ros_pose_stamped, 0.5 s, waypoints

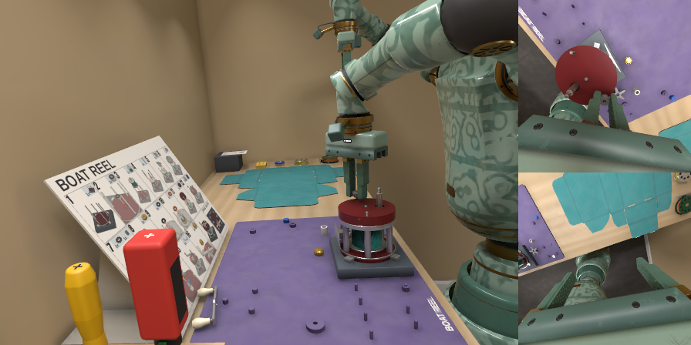R 391 -238 371, 0 0 -100, 0 -100 0, 110. L 402 227 138, 0 0 -100, 78 -63 0, 16. Base. Camera 446 907 358, 21 -95 -24, -98 -19 -10
right_pose: {position: {x: 0.3912, y: -0.2376, z: 0.3709}, orientation: {x: -1.000, y: 0.000, z: 0.001, w: 0.000}}
right_gripper: {position: 0.1100}
left_pose: {position: {x: 0.4017, y: 0.2270, z: 0.1383}, orientation: {x: -0.903, y: -0.429, z: -0.001, w: 0.001}}
left_gripper: {position: 0.0159}
base: {forward: 0.0000, left: 0.0000, turn_left: 0.000}

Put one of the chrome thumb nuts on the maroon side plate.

right_pose: {position: {x: 0.3913, y: -0.2376, z: 0.3708}, orientation: {x: -1.000, y: 0.000, z: 0.001, w: 0.000}}
left_pose: {position: {x: 0.4018, y: 0.2269, z: 0.1361}, orientation: {x: -0.958, y: -0.288, z: -0.002, w: 0.000}}
left_gripper: {position: 0.0087}
base: {forward: 0.0000, left: -0.0001, turn_left: 0.000}
